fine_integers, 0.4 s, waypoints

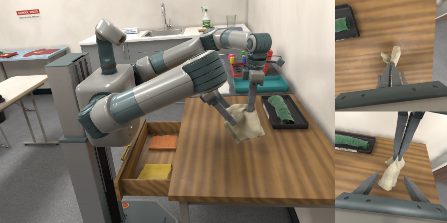R 550 -8 975, 61 0 -79, 0 -100 0, 93. L 618 -18 1015, -9 0 -100, 0 -100 0, 4. Base. Camera 471 -1057 1497, -16 89 -42, 99 14 -9
54992,-834,97487,29687,-32,10193,9272,61772,-1805,101489,-31387,37,1354,411,0,0,0

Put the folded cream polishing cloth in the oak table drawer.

55647,-843,96799,29514,-19,10672,9572,61762,-1833,101501,-31389,-4,1352,254,-3,0,-1
